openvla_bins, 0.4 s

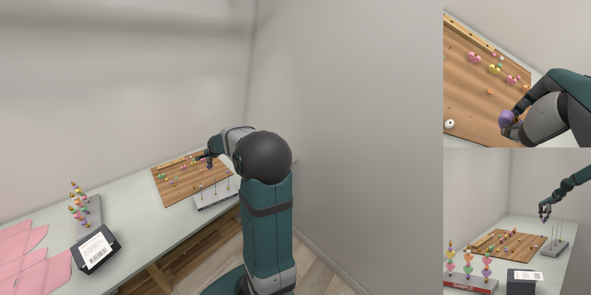R -67 96 811, 0 82 57, -29 -55 78, 3, tips 15 33 124, 16 57 126, 6 44 67. Base. Camera 717, 0 -82 -57

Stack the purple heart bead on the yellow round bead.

189 124 98 129 151 144 0 128 128 128 128 128 128 128 128 128 128 128 128
